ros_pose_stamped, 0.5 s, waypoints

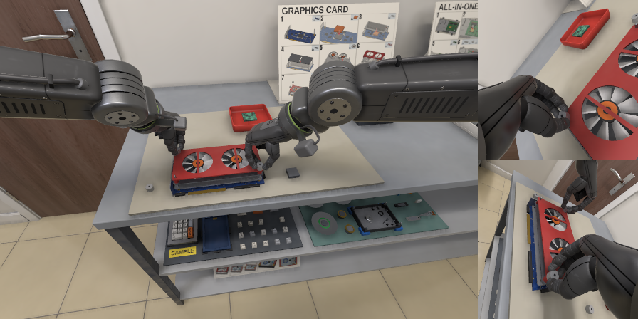R 432 -98 65, -1 -2 -100, 60 80 -2, 7, tips 12 28 104, 21 48 105, 4 48 105, -8 34 48, -18 33 44. L 508 83 67, -2 1 -100, -97 24 3, 7, tips 12 -29 104, 20 -49 106, 5 -49 106, -9 -33 49, -18 -34 44. Base. Camera 134 -11 385, 70 -10 -71, -14 -99 0
right_pose: {position: {x: 0.4324, y: -0.0980, z: 0.0653}, orientation: {x: -0.316, y: -0.949, z: 0.010, w: 0.004}}
right_gripper: {position: 0.0073}
right_thumb: {thumb_x: 0.0124, thumb_y: 0.0284, thumb_z: 0.1035}
right_index: {index_x: 0.0206, index_y: 0.0482, index_z: 0.1051}
right_middle: {middle_x: 0.0044, middle_y: 0.0485, middle_z: 0.1048}
right_ring: {ring_x: -0.0078, ring_y: 0.0338, ring_z: 0.0485}
right_little: {little_x: -0.0177, little_y: 0.0330, little_z: 0.0441}
left_pose: {position: {x: 0.5078, y: 0.0830, z: 0.0666}, orientation: {x: 0.616, y: -0.787, z: -0.011, w: 0.007}}
left_gripper: {position: 0.0072}
left_thumb: {thumb_x: 0.0125, thumb_y: -0.0294, thumb_z: 0.1044}
left_index: {index_x: 0.0202, index_y: -0.0491, index_z: 0.1056}
left_middle: {middle_x: 0.0047, middle_y: -0.0494, middle_z: 0.1056}
left_ring: {ring_x: -0.0085, ring_y: -0.0333, ring_z: 0.0486}
left_little: {little_x: -0.0178, little_y: -0.0339, little_z: 0.0435}
base: {forward: 0.0000, left: 0.0000, turn_left: 0.000}

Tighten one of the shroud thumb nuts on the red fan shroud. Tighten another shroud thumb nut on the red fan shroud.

right_pose: {position: {x: 0.4318, y: -0.0963, z: 0.0659}, orientation: {x: -0.789, y: -0.614, z: 0.002, w: 0.003}}
right_gripper: {position: 0.0000}
right_thumb: {thumb_x: 0.0143, thumb_y: 0.0390, thumb_z: 0.1001}
right_index: {index_x: 0.0186, index_y: 0.0421, index_z: 0.1032}
right_middle: {middle_x: 0.0044, middle_y: 0.0422, middle_z: 0.1012}
right_ring: {ring_x: -0.0086, ring_y: 0.0356, ring_z: 0.0470}
right_little: {little_x: -0.0179, little_y: 0.0348, little_z: 0.0426}
left_pose: {position: {x: 0.5089, y: 0.0838, z: 0.0670}, orientation: {x: 0.072, y: -0.997, z: -0.001, w: 0.002}}
left_gripper: {position: 0.0000}
left_thumb: {thumb_x: 0.0138, thumb_y: -0.0423, thumb_z: 0.0995}
left_index: {index_x: 0.0182, index_y: -0.0411, index_z: 0.1026}
left_middle: {middle_x: 0.0047, middle_y: -0.0426, middle_z: 0.1023}
left_ring: {ring_x: -0.0085, ring_y: -0.0343, ring_z: 0.0476}
left_little: {little_x: -0.0175, little_y: -0.0341, little_z: 0.0431}
base: {forward: 0.0001, left: 0.0000, turn_left: 0.000}
